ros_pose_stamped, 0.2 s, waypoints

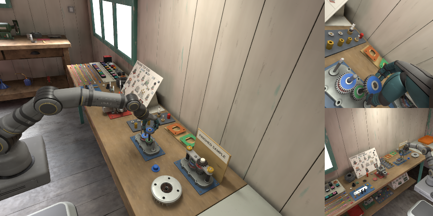R 656 -137 132, -1 0 -100, 100 -4 -1, 42, tips 12 11 104, 20 66 105, 5 66 105. Base. Camera 248 -804 726, 50 70 -51, 84 -54 8
pose: {position: {x: 0.6562, y: -0.1374, z: 0.1322}, orientation: {x: -0.719, y: -0.695, z: 0.004, w: 0.001}}
gripper: {position: 0.0421}
thumb: {thumb_x: 0.0123, thumb_y: 0.0110, thumb_z: 0.1045}
index: {index_x: 0.0200, index_y: 0.0658, index_z: 0.1053}
middle: {middle_x: 0.0053, middle_y: 0.0657, middle_z: 0.1054}
base: {forward: 0.0000, left: 0.0000, turn_left: 0.000}

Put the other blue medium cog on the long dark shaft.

pose: {position: {x: 0.6563, y: -0.1364, z: 0.1271}, orientation: {x: -0.719, y: -0.695, z: 0.004, w: 0.001}}
gripper: {position: 0.0277}
thumb: {thumb_x: 0.0135, thumb_y: 0.0216, thumb_z: 0.1035}
index: {index_x: 0.0192, index_y: 0.0598, index_z: 0.1052}
middle: {middle_x: 0.0051, middle_y: 0.0595, middle_z: 0.1041}
base: {forward: -0.0006, left: 0.0005, turn_left: 0.000}
